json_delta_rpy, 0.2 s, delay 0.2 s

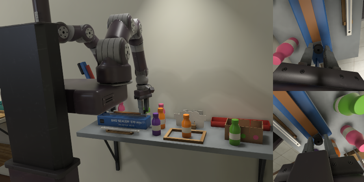R 505 -117 101, 0 0 -100, 91 -42 0, 31. L 503 94 100, 1 0 -100, -91 42 -1, 31. Base. Camera -678 -599 472, 90 40 -20, 39 -92 -6

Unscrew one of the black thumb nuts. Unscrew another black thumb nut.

{"right": {"position": {"x": 0.0, "y": -0.1, "z": 0.0}, "rotation": {"roll": 0.4, "pitch": -0.1, "yaw": -23.7}}, "left": {"position": {"x": 0.2, "y": 0.3, "z": -0.2}, "rotation": {"roll": 0.0, "pitch": 0.0, "yaw": -23.7}}}
